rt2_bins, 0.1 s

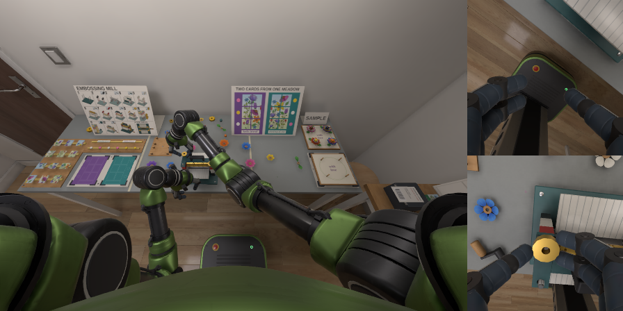R 537 254 138, 0 0 -100, 19 -98 0, 22, tips 0 -21 144, 12 19 146, -12 17 145. L 342 200 132, 0 0 -100, 52 -86 0, 38, tips 0 28 146, 12 -27 147, -12 -27 147. Base. Head 0 57. Camera 103 2 800, 54 0 -84, 0 -100 0

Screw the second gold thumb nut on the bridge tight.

0 128 128 128 129 128 158 207 128 128 128 128 128 128 128 128 128 128 128 128 128 128 128 178 128 128 128 128 128 128 128 128 128 128 128 128 128 128
